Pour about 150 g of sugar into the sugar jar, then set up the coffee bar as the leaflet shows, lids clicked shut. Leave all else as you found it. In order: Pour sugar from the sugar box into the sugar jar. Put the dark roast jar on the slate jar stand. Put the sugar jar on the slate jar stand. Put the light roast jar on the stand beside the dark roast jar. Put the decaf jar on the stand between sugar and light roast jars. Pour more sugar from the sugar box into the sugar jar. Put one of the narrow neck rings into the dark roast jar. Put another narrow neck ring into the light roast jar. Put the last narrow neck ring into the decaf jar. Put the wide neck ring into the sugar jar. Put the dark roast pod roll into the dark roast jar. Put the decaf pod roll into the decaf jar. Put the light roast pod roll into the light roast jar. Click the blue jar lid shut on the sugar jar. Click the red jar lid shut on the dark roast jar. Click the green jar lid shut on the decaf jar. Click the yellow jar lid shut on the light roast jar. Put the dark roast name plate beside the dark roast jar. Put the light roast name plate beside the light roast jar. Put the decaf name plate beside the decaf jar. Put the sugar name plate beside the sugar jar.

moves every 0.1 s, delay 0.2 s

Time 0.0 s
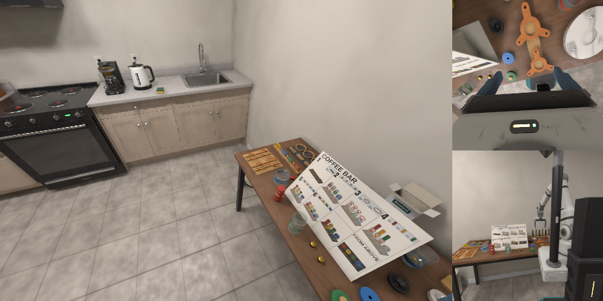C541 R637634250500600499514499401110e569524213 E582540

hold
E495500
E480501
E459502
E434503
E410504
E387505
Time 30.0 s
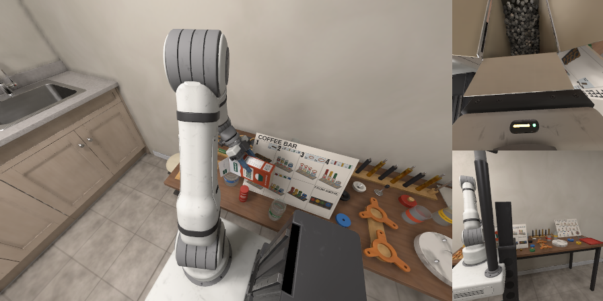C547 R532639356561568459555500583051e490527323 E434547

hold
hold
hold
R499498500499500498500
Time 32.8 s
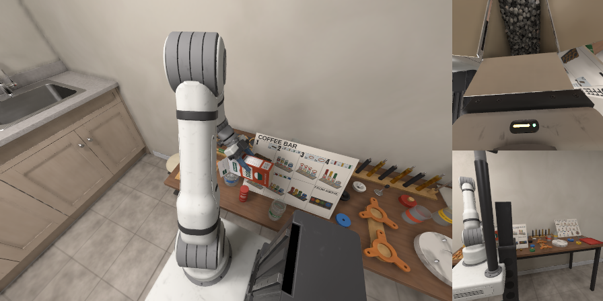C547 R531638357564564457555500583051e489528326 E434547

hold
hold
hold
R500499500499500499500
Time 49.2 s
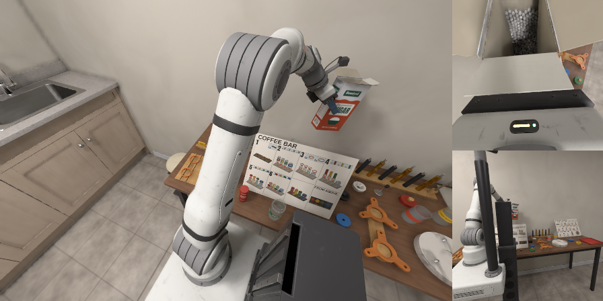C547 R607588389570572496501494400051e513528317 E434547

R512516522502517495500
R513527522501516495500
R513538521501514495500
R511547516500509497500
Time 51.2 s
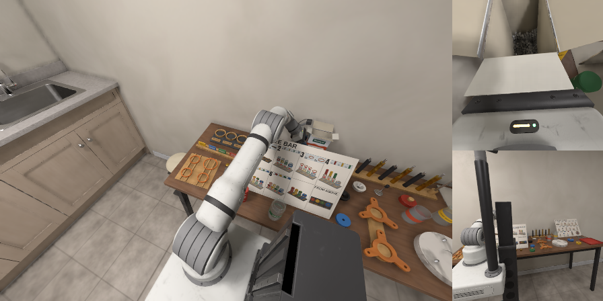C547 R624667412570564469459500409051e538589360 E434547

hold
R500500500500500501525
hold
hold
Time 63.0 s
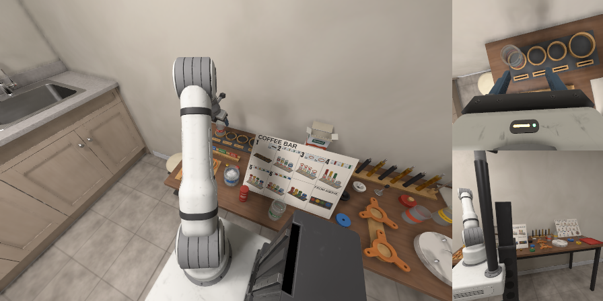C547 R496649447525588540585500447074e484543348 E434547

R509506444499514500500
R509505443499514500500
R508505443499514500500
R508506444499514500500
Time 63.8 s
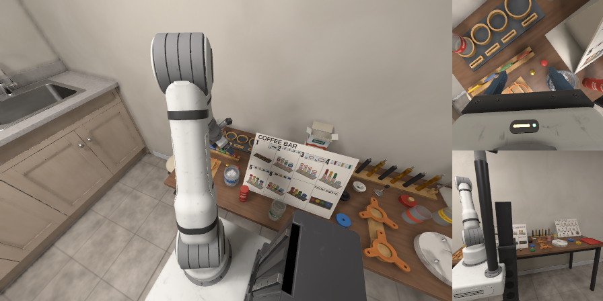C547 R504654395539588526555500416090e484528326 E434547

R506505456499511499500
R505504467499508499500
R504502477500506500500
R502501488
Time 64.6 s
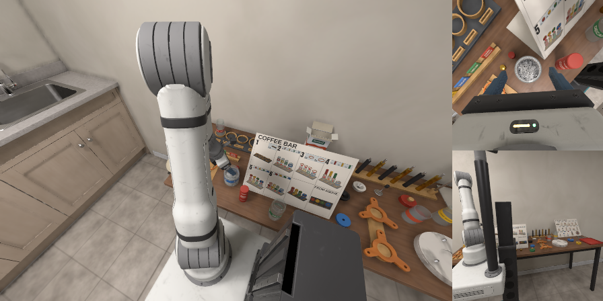C547 R508656371544588517536500407090e484523316 E434547

R500502500
R504510501
R507519503
R506524503
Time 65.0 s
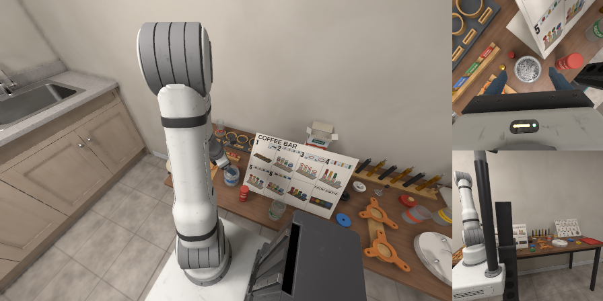C547 R508657371544588517536500407090e484523316 E434547

R503524501
R502521499
R501517499
R500509500
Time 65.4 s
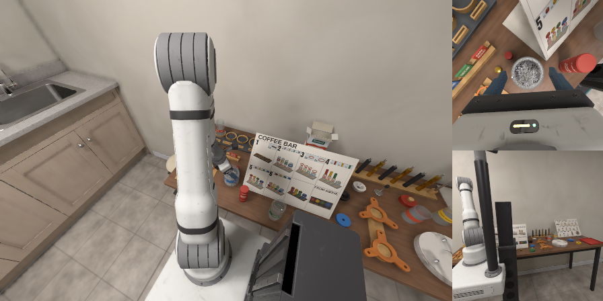C547 R510667372544588517536500407090e485528327 E434547

hold
R499500500
R500500500500501500460
R500500500500501500460
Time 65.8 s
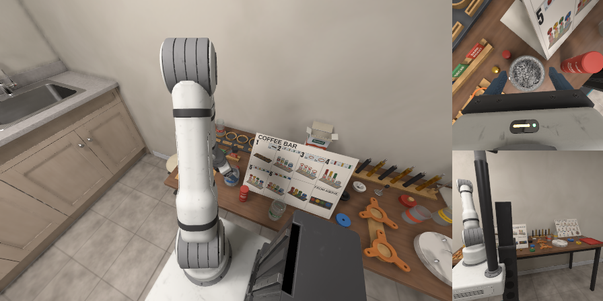C547 R510670372544588517537500407090e485531331 E434547

R500500500500500500460
hold
hold
hold
hold
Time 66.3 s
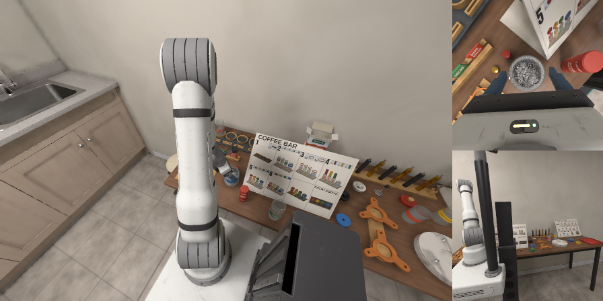C547 R510670372544588517536500407090e485531332 E434547

R500499500500500500460
R500500500500500500460
R500500500500500500490
R500500500500500500490
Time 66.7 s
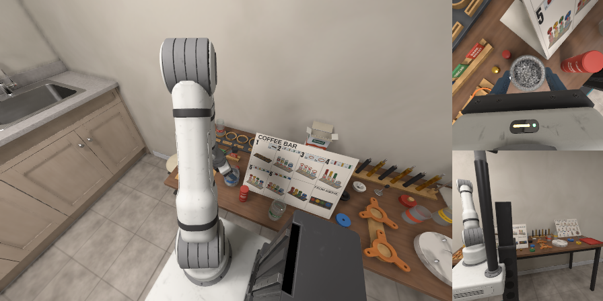C547 R510670372544588517536500407072e485531332 E434547

R500500500500500500490
hold
hold
hold
hold
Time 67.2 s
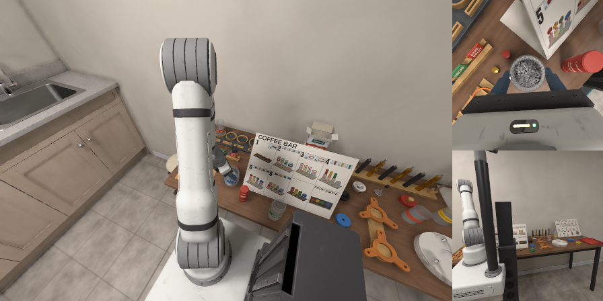C547 R510670372544588517536500407072e485531332 E434547

R500488500
R500475501
R500461501
R500452501501498500500
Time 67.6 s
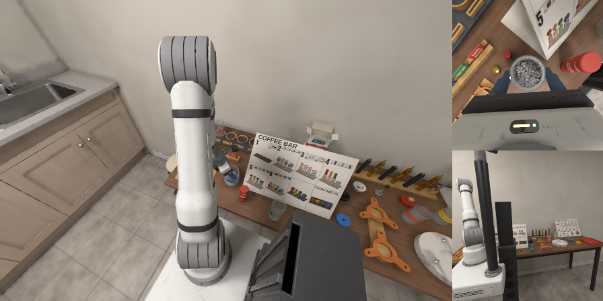C547 R510667371544588517536500407072e485530329 E434547

R500447503501493500500
R501448504501489499500
R501454504501485499500
R500460505500483499500
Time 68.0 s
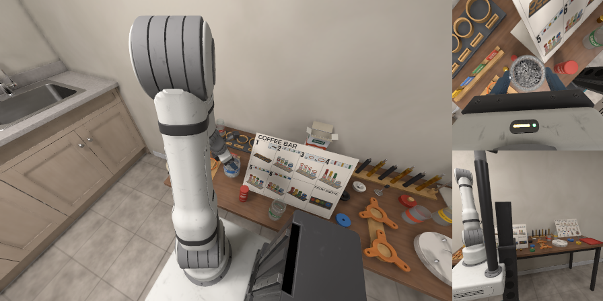C547 R510650372543589519540500408072e486521310 E434547

R500466504500483499500
R500471505501482500500
R500474504501482500500
R500475504501482499500
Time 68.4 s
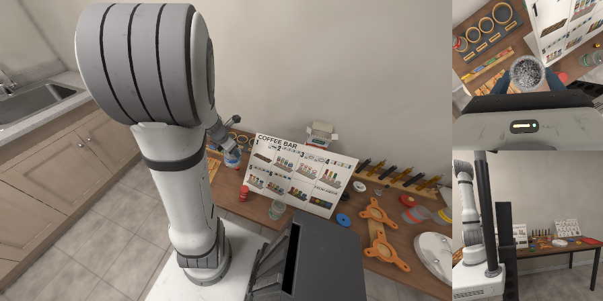C547 R510631373537588529563500422072e486517290 E434547

R499476504501482499500
R500475504500483499500
R500475503500483499500
R500476503500482499500
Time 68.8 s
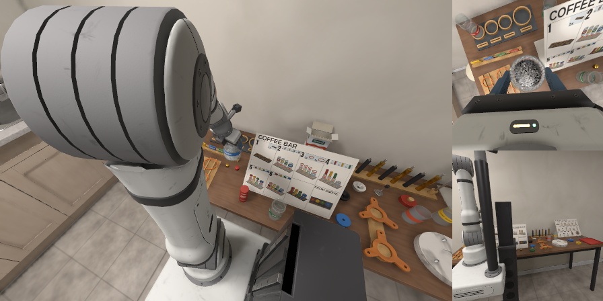C547 R510621375527588538581500442072e486516278 E434547

R500476503500482500500
R500476503500483500500
R500477502501483499500
R500476502501482499500
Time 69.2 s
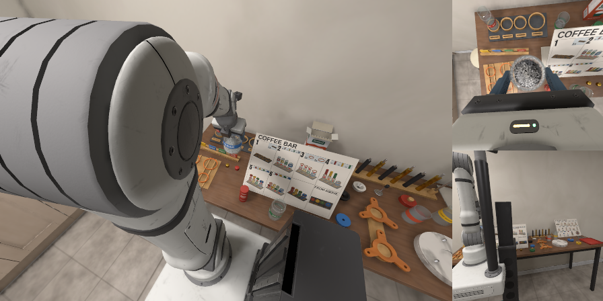C547 R509611376516589543594500465072e485516271 E434547

R499476502500483499500
R499478503500484499500
R499482502501487499500
R499487501501490500500
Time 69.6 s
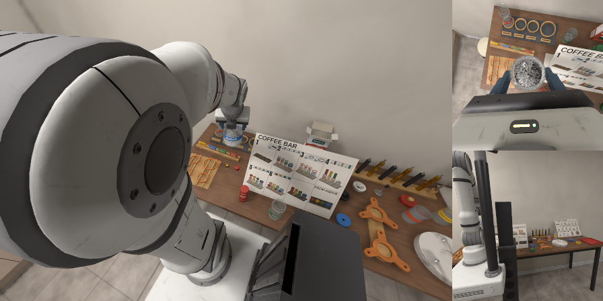C547 R509601377505588546599500490072e483517267 E434547

R500493500
hold
R500499500
hold
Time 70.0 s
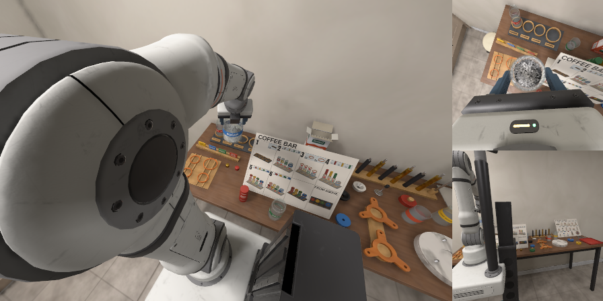C547 R508597377499588547600500502072e482517266 E434547

hold
B496500500
B488500500
B480500500
B473500500
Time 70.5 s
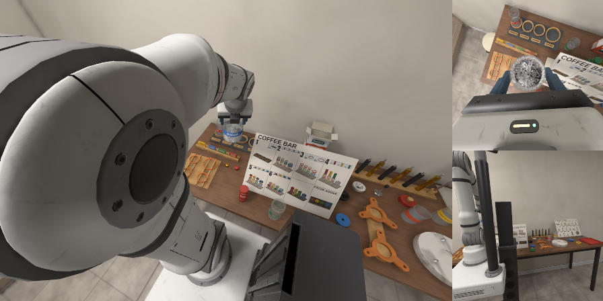C547 R509597377499588547600500502072e482517266 E434547

B466500500
B459500500
B454500500
B451500501
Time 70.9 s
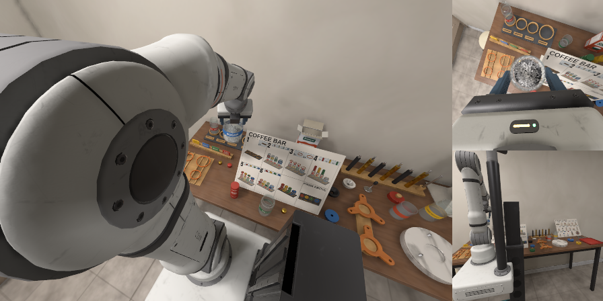C547 R509597377499588547600500502072e480517267 E434547

B449500501
B448500501
B449500501
B451500501
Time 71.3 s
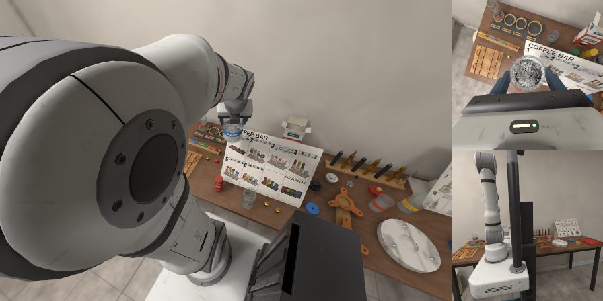C547 R508597377499588547600500502072e479517267 E434547

B454500501
B459500501
B466500501
B473500501
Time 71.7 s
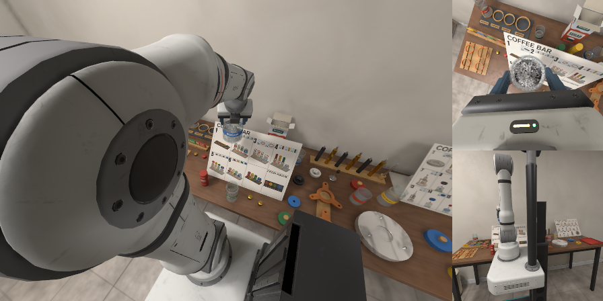C547 R508597377499588547600500502072e480517267 E434547

B480500501
B488500501
hold
hold
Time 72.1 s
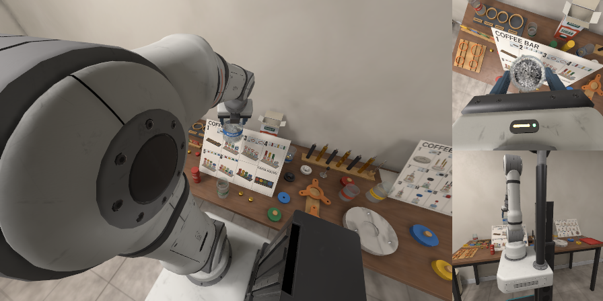C547 R508597377499588547600500502072e481517266 E434547

hold
hold
hold
hold
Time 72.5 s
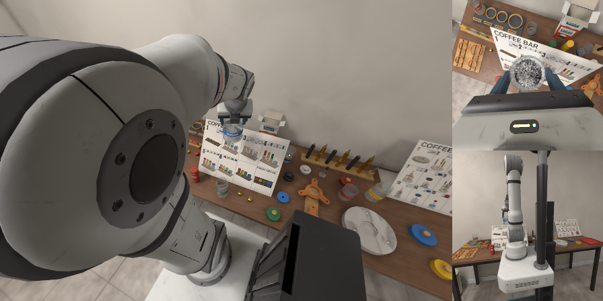C547 R508597377499588547600500502072e482517266 E434547

R503488502499498499500 B500500500
R507478505498496498500
R516481511495492497500
R524490517492488495500
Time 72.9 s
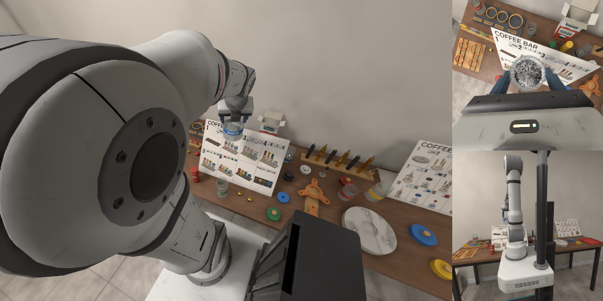C547 R509594378499589546600499504072e482517266 E434547

R528498521491486494500
R529502521491486494500
R528503519491486493500
R529503520491485493500
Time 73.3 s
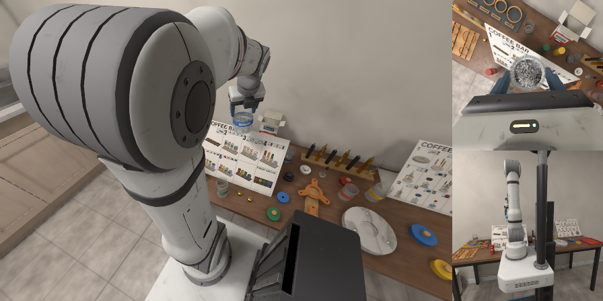C547 R519591385498594535597494522072e486516278 E434547

R528503520491485494500
R529502520491486494500
R529502520491486493500
R529503519491486493500
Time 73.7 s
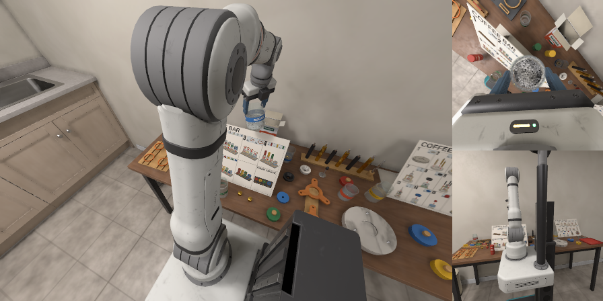C547 R532592394501598521589490544072e494518296 E434547

R529503519491486494500
R529502520491485494500
R529502520491485493500
R529502520491486493500
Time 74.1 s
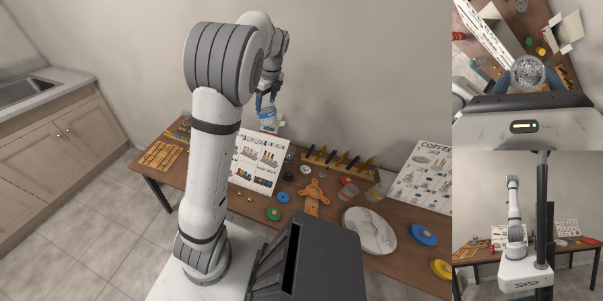C547 R545593402506599508577490563072e501523312 E434547

R529502520491486493500
R530503521491486493500
R531505523491485493500
R532508526491486494500
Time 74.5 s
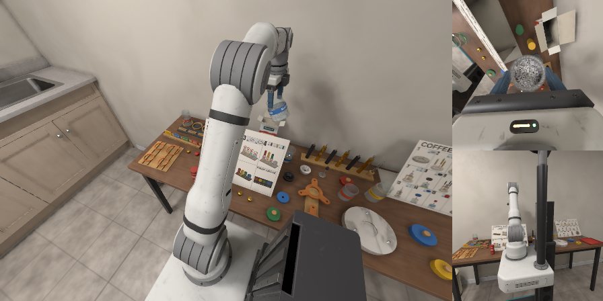C547 R557595411516599496560493580072e508532327 E434547

R531516530493489495500
R529525533495492496500
R523532532498496497500
R517535527499499497500
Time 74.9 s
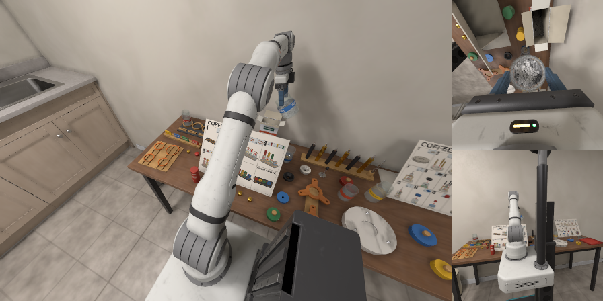C547 R571600423524596488544500590072e516546344 E434547

R508527516497500492500
R500517506495500487500
R495508501493500484500
R495506501492500483500
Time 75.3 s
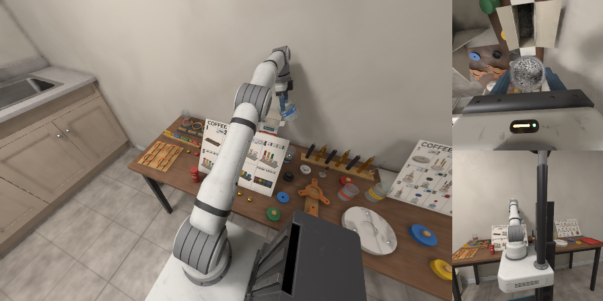C547 R577613432532593484542501591072e521564356 E434547

R495507502492500483500
R495508501493500484500
R496505501495500487500
R498504501496500490500
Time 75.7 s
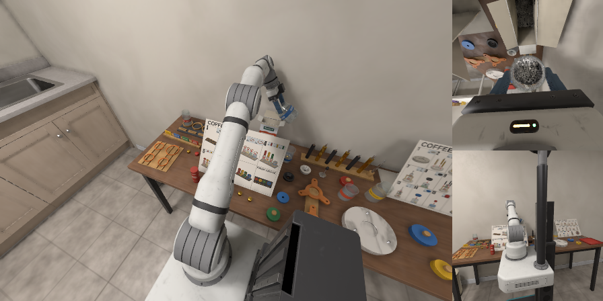C547 R575617433553581475543500590072e515565360 E434547

R499502500497500494500
hold
hold
hold
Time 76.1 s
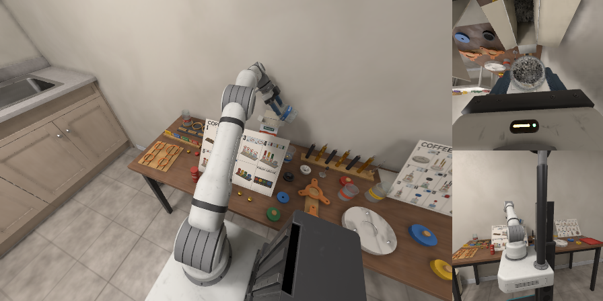C547 R575619433562572471542500591072e511567362 E434547

hold
hold
hold
hold
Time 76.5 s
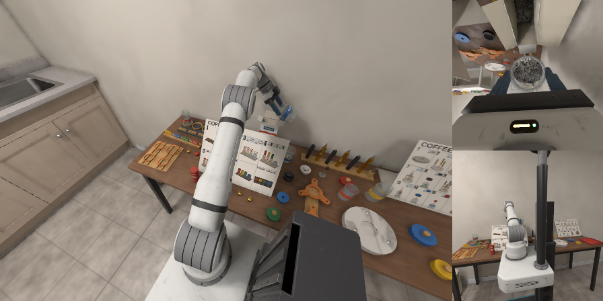C547 R575619433562573471543500591072e511567362 E434547

R499502502498500495500
R499505504496500492500
R498507504495500491500
R498506502496500491500
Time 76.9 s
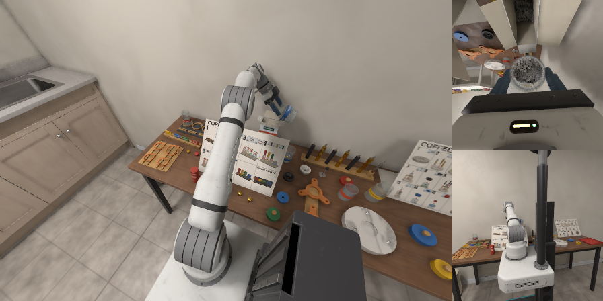C547 R574620434565570469543500590072e511568363 E434547

R497505500496499491500
R497505501496499491500
R498504501497500492500
R498502501497500494500
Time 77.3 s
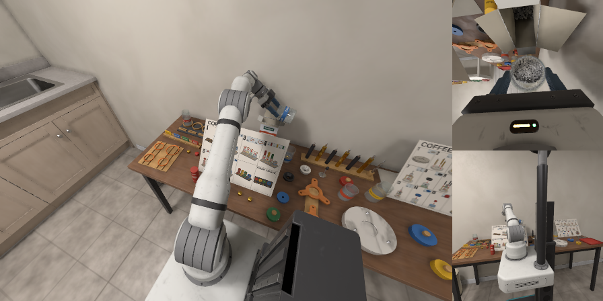C547 R574623435573559466542500591072e509572366 E434547

R498500500497500495500
R498500500498500496500
R499500500499500497500
hold
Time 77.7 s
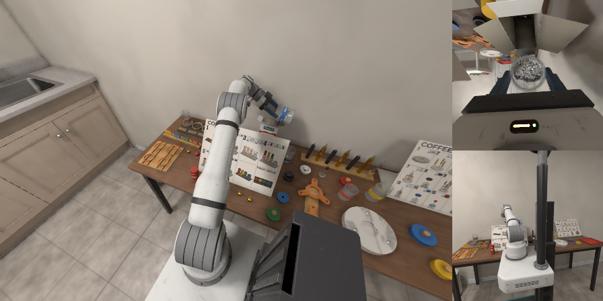C547 R573624435578552464542500591072e507575368 E434547

hold
hold
hold
R500498499
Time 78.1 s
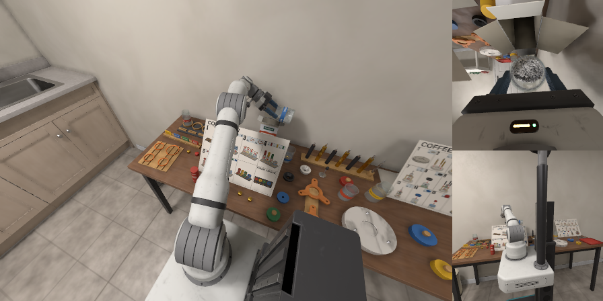C547 R573624435578550464542500591072e506576368 E434547

hold
hold
hold
hold
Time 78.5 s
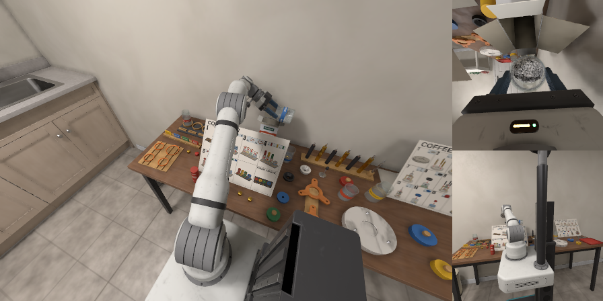C547 R573624435578550464542500591072e507576368 E434547

hold
hold
hold
hold
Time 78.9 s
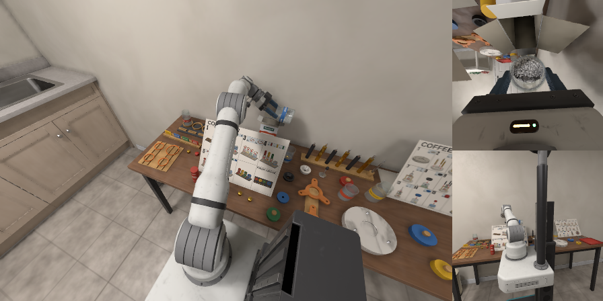C547 R573624435578550464542500591072e507576368 E434547

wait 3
R500499500499500498500
R499500500498500497500
R499501500498500496500
R499500500499500496500
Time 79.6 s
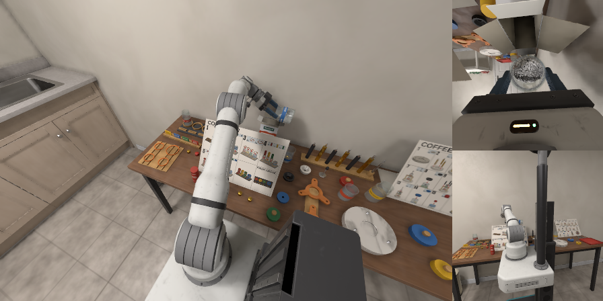C547 R573624435579550463542500591072e506576368 E434547

R499500500499500496500
R498500500498500496500
R498500501498500496500
R499500500498500497500
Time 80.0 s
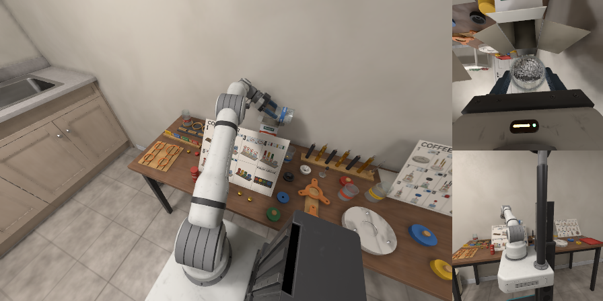C547 R573625435581545463542500591072e506578369 E434547

R499500500498500497500
R499500500499500496500
hold
R499499500499500499500
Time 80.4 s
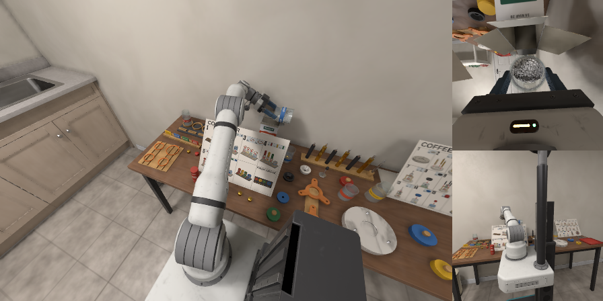C547 R572625436583541461542500591072e505580370 E434547

hold
hold
hold
hold
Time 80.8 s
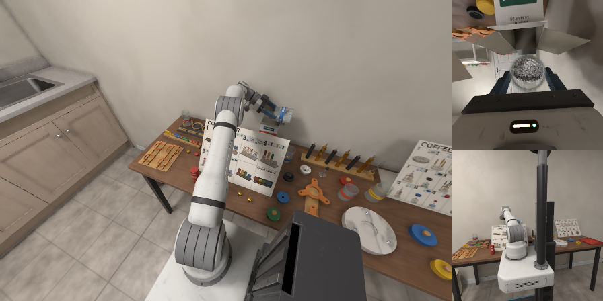C547 R572626436583539461542500591072e505580370 E434547

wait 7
R500499500499500497500
R499499500498500496500
R498499500498500495500
R498499500498500495500
R499499500498500495500
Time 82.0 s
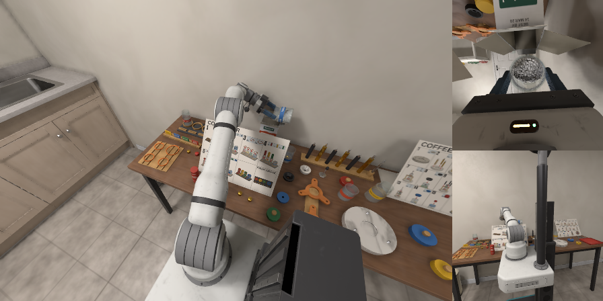C547 R572626436584536460542500591072e505581371 E434547

R499499501498500495500
hold
R499499500
hold
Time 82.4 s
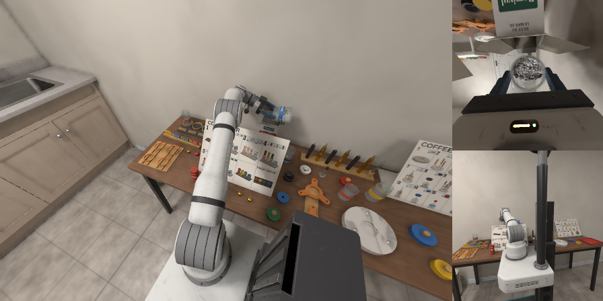C547 R571626436586530460542500591072e504584372 E434547

hold
hold
hold
hold
